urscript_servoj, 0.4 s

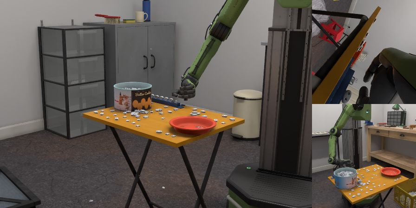R joints -26 32 43 73 -58, 263 -451 50, 92 -40 -7, 40 92 2, 3, tips 18 34 106, 19 60 107, 7 43 74, -10 40 66. Torso joints 675. Base. Camera 1870 226 444, -87 -42 -24, -44 90 1
servoj([-0.4474, 0.5601, 0.7516, 1.2807, -1.0146])
rq_move(247)
set_thumb([0.018, 0.034, 0.106])
set_index([0.019, 0.060, 0.107])
set_middle([0.007, 0.043, 0.074])
set_ring([-0.010, 0.040, 0.066])
set_torso([0.675])
set_base([0.000, 0.000, 0.0000])

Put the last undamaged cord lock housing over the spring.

servoj([-0.4649, 0.5719, 0.7785, 1.2776, -1.0088])
rq_move(246)
set_middle([0.007, 0.043, 0.073])
set_base([0.000, 0.000, -0.0001])
